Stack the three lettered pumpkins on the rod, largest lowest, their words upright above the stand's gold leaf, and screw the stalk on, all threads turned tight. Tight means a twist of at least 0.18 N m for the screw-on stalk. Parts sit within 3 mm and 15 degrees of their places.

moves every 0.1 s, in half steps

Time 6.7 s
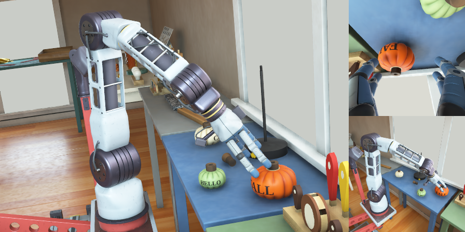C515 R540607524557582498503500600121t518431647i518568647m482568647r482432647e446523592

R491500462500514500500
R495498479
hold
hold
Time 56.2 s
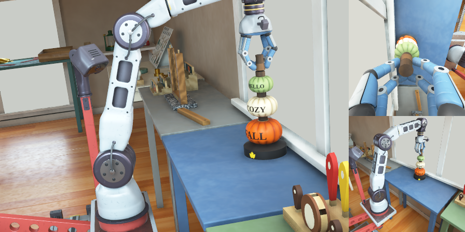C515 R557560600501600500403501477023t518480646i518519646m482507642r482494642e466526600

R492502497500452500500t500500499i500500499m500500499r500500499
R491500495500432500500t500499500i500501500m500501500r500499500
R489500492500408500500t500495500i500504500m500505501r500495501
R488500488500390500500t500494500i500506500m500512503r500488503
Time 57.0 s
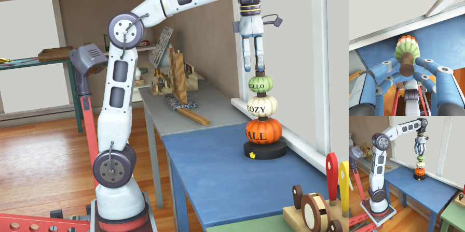C515 R553560595500600501500501400035t518474646i518526646m482522646r482478646e463525599

R507500481500378500500m500503501
R510500483500378500500
R512500486500380498500
R514500490500380498500r500499500
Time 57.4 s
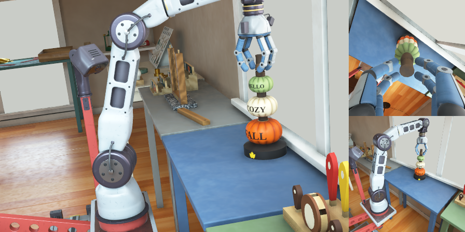C515 R554560592500600500570500428034t518475647i518525646m482525647r482476646e465526598

R517500492500378500500
R519500497500378500500
R518500501502378500500
R518500505500378500500
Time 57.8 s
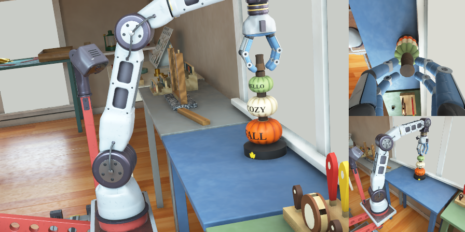C515 R558560591500600500600500507034t518475647i518525646m482525647r482475646e469527597

R517500509500378500500
R514500512500378500500
R512502514502380500500
R508500517502380500500
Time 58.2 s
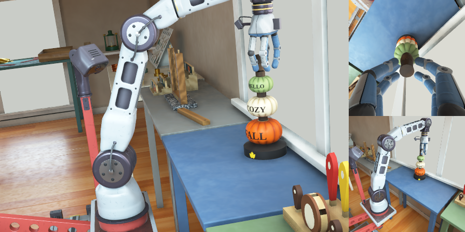C515 R561560593500600500549500587034t518475647i518525646m482525647r482475646e472528598

R503500519500378500500
R499500518500378498500
R495500518500378498500
R493500517500378500500
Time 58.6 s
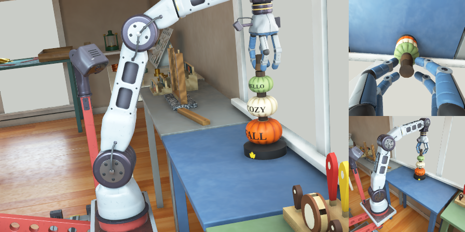C515 R562560597500600500464500593034t518475647i518525646m482525647r482475646e472528599

R490500517500380500500
R486500512502386500500
R487498506502412500500
R493500503500444500500
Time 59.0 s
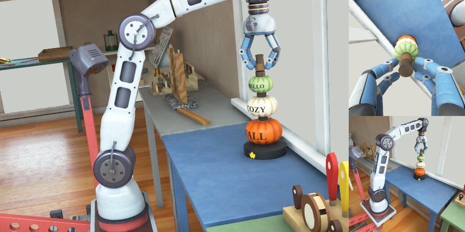C515 R559560599500600500409500541034t518475647i518525646m482525647r482475646e470527599

R498500502500472500500
hold
R500500500
hold
Rt500502500i500499500m500498500r500501500
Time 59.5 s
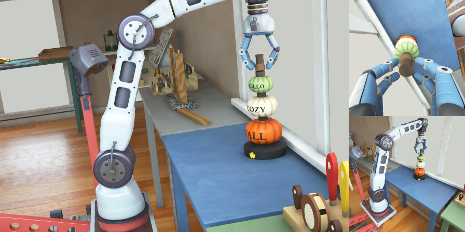C515 R559560600500600500405500530034t518475647i518525646m482525647r482475646e469527600

R500500500500504500500t500506500i500495500m500495500r500504500
R500500500500508500500i500492500m500491500r500508500
R502502498500516500500t500506500i500490500m500495500r500510500
R504502499500528500500t500500499i500495500m500495500r500504500
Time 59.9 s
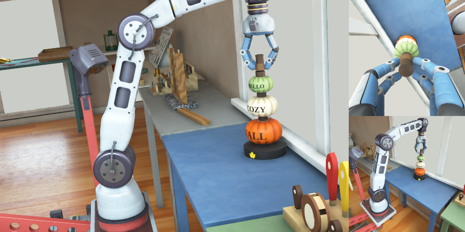C515 R559560600500600500406500535024t518479647i518519647m482518647r482482646e470527600

R507500497500550500500t500500499i500501500m500496500r500504500
R509500493500572500500t500510497i500488496m500488496r500509497
R512500490500594500500t500520493i500476490m500478490r500521491
R510502487500610500500t500525489i500467483m500472484r500528484
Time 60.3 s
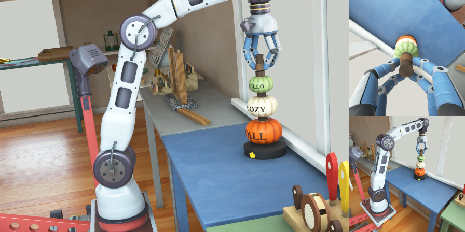C515 R561560598500600500434500575021t518481647i518518647m482507643r482492643e471527599

R509502483500618502500m500480488r500521488
R505502482500620502500t501524489i500467483m500481489
R501500482498620502500
R497500481498620500500
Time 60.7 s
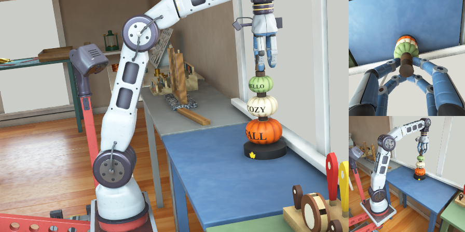C515 R562560595500600500514500599019t518482646i518517646m482505642r482494642e473528598

R492500483500620500500
R488500484500620500500
R484500488500620502500
R481500491498620502500
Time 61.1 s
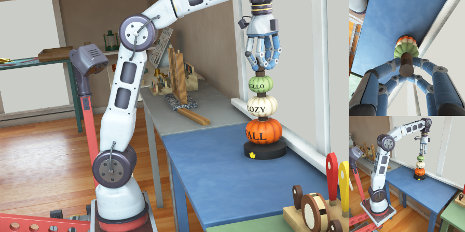C515 R560560592500600500584500554019t519482646i518518646m482505642r482494642e471527597

R480500495498620500500
R480502499500618500500
R479500503500618500500
R481500507500620502500
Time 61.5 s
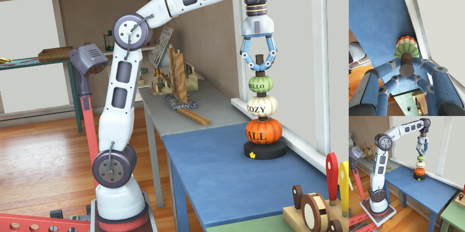C515 R556560591501600500596500471019t519482646i518518647m482505642r482494642e466526597

R482502510500620502500
R484502514500620502500
R488500516500620502500
R491500519500618502500
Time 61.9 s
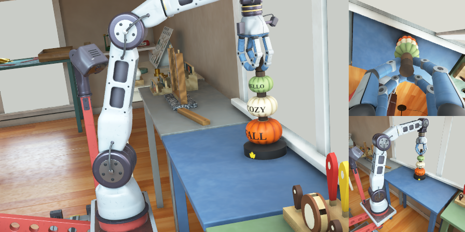C515 R554560593500600500540500408019t519482646i518518647m482505642r482494642e463525598

R495502520500618500500
R499502520500620500500
R503502519500620502500
R508502517500620502500
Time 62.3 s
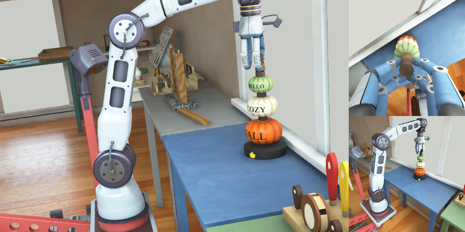C515 R554560597500600500457500410019t519482646i518518646m482505642r482494642e463525599

R512502516500620500500
R512502512500616500500
R511502508500594500500
R509502505500568502500t499524489i501467482
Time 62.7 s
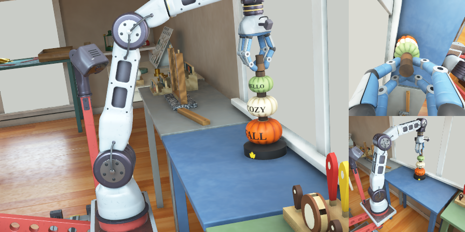C515 R556560599501600500408500461019t519482646i518518646m482505642r482494642e466526600

R506502503500538502500i501467482
Ri501467482
Ri501467483
Ri501467483
R500500500500500500500i501467483
Ri501467483
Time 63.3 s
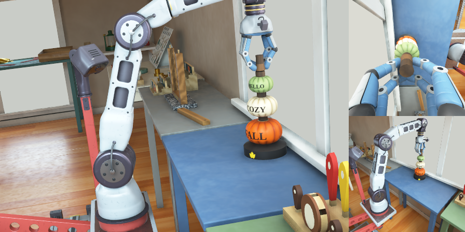C515 R557560600500600500401500484019t518482646i518518646m482505642r482494642e467526600

Ri501467483
Ri501467483
Rt500520491i501471486m500484491r500517491
R498500502500496500500t500509497i501487496m500493497r500507497
R498502502500492500500t500499500i500500501m500501500r500499500
R496502501502484500500i500501500m500501500r500499500
R496502499502476500500m500502500r500499500
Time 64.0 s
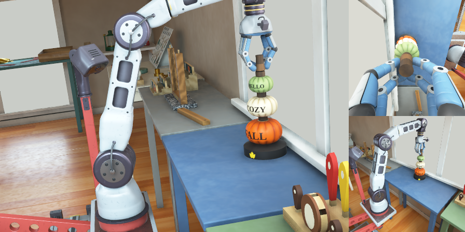C515 R556560600500600500402500478023t518480647i518519647m482506642r482492643e467526600

R494500497500456500500t500500499i500501500r500499500
R490500497500436500500t500499500i500502500m500502500r500498500
R487500492500412498500t500494500i500505499m500508501r500492501
R488500488502392498500t500493500i500506499m500513503r500487503
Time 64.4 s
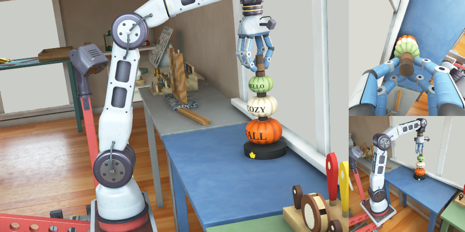C515 R555560599500600500416500446027t518478646i518521647m482508642r482491643e464525599

R490500484502382500500m500513503r500487503
R492500483500378500500t500499500i500502500m500510503r500491502
R497500481500378500500t500502500m500506501r500495501
R501500482500378500500i500499500m500504501r500497501
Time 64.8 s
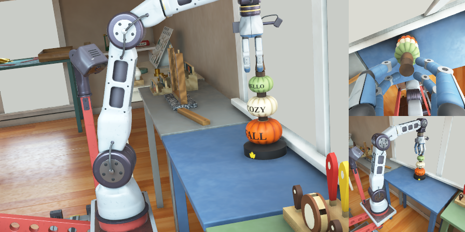C515 R553560596500600500496500400037t518473646i518526646m482523646r482477646e463525599

R505502482500378500500t500502500
R507500483500378498500
R512500486500378500500r500499500
R516500488500380500500
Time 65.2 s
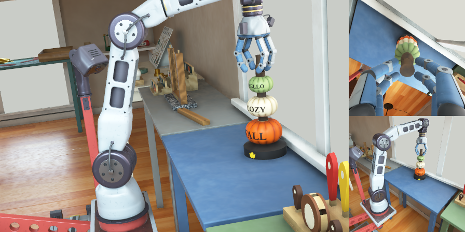C515 R554560592500600500574500433034t518475646i518525646m482525646r482476647e464525598

R517500492502380500500
R517500496502378500500
R518500501500378500500
R520500503500378498500
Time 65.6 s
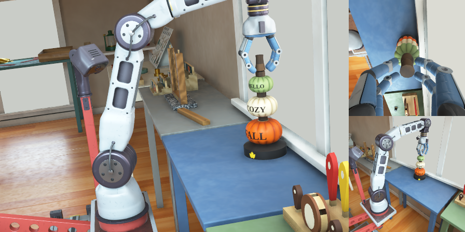C515 R558560591500600500599500514034t518475646i518525646m482525646r482475647e469527597

R517500507500378498500
R515500510500378500500
R512500516500378500500
R510500518502380500500
